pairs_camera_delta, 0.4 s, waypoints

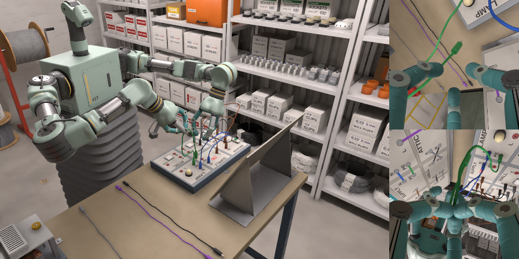R -33 2 1055, 59 51 62, -43 -45 78, 0, tips 0 -9 134, 7 4 133, -6 4 134. L 31 20 1105, -32 93 20, 66 6 75, 34, tips 0 25 146, 21 -12 146, -22 -13 146. Base. Camera 841, -1 -86 -50

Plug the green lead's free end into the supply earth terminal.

R: position x=+0 y=+0 z=+0 thumb thumb_x=+0 thumb_y=+7 thumb_z=-5 index index_x=-8 index_y=-4 index_z=-7 middle middle_x=+10 middle_y=-6 middle_z=-8 | L: position x=-23 y=+59 z=+19 rotation rx=+0.5 ry=+0.2 rz=-0.4 grip=-10 thumb thumb_x=+0 thumb_y=-4 thumb_z=+0 index index_x=-3 index_y=+2 index_z=+0 middle middle_x=+3 middle_y=+2 middle_z=+0 | base forward=+0 left=+0 turn_left=+0.0
